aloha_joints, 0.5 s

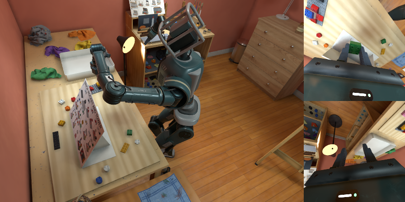R joints 118 106 -84 138 -91 97 -135, 309 -413 288, 47 -12 -88, 25 97 0, 50. L joints 109 31 -92 90 -73 98 -59, 475 128 281, -1 0 -100, -88 48 1, 31. Torso joints 381. Base. Camera 73 971 1037, 8 -70 -71, -98 -18 7
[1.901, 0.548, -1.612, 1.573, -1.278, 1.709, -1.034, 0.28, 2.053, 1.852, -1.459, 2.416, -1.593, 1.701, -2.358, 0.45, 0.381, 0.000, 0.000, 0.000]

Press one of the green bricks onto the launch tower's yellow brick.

[1.762, 0.285, -1.641, 1.467, -1.383, 1.581, -1.126, 0.01, 2.053, 1.853, -1.460, 2.416, -1.593, 1.700, -2.360, 0.45, 0.381, 0.000, 0.000, 0.000]
